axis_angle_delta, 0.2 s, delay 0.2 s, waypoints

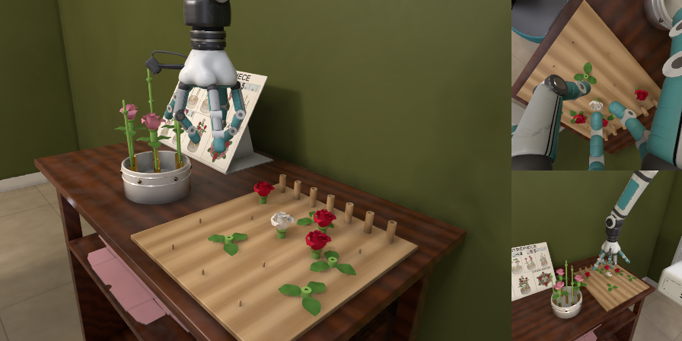R 524 82 219, 1 0 -100, 99 -17 1, 38, tips 0 -27 147, 112 -36 129, 16 22 147, -16 22 147, -113 -37 129. Base. Camera 135 -471 418, 63 69 -37, 75 -66 3

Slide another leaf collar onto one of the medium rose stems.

position: -0.4 -4.7 -10.3; rotation: 0.00 0.02 1.00 8.5; gripper: 3.8; thumb: 0.0 0.0 0.0; index: -0.1 0.0 0.1; middle: 0.0 0.0 0.0; ring: 0.0 0.0 0.0; little: 0.0 0.0 0.0
base: 0.0 0.0 0.0
